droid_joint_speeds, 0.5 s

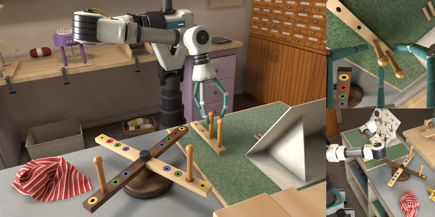R joints 108 38 -106 128 80 -73 75, 539 -52 119, 24 7 -97, 93 27 26, 61, tips 0 -36 200, 33 19 200, -32 19 200. Torso joints 320. Base. Camera 1261 -475 588, -85 28 -46, 34 94 -6

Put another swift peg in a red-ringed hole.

[-0.09, -0.01, -0.07, -0.02, -0.13, 0.05, 0.03, 0.91, 0.000, 0.035, 0.000, -0.035, -0.019, 0.000, 0.034, -0.019, 0.000, 0.010, 0.000, 0.000, 0.000]
